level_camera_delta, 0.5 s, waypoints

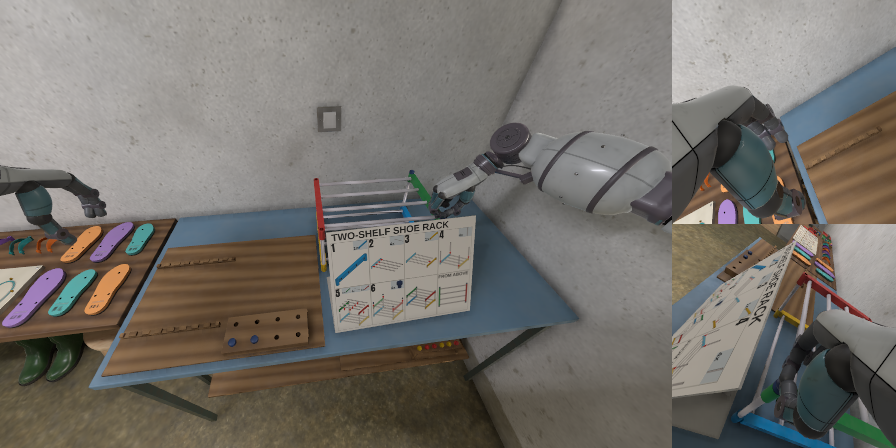R 333 478 541, 0 100 1, -100 0 -4, 0, tips 24 50 131, 29 63 133, 9 54 85. L -570 355 379, 3 100 -2, 13 -3 -99, 70, tips 21 -13 153, 30 -103 154, 6 -103 155. Base. Head -7 43. Camera 690, 0 69 73, 100 0 0

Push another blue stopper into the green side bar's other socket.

R502515500500500500500t504522488i503481488m500501494 L501500502500500500499t500500500i500500500m500500500 B500500500
